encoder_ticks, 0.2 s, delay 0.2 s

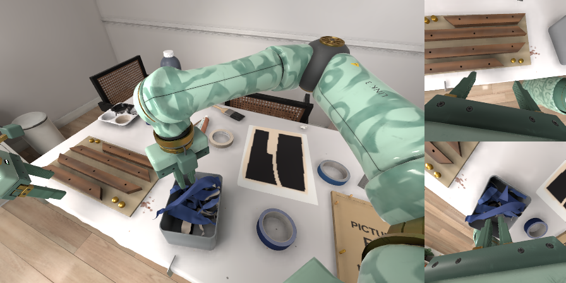R joints 111 31 -94 118 133 -107 115, 414 -95 928, -5 -3 -100, 10 -99 2, 14. L joints 64 33 -34 90 110 -121 8, 593 204 887, 14 -38 -91, -94 -35 0, 80. Torso joints 232. Base. Head -29 44. Camera 185 -39 1270, 63 -35 -69, -48 -88 0
3311,2396,980,3393,3564,825,3362,14,2780,2429,1662,3068,3300,677,2136,80,232,0,0,2048,1723,2546

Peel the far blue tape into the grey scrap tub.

3220,2394,948,3393,3439,869,3347,14,2780,2429,1662,3068,3300,677,2135,80,232,0,0,2048,1723,2546
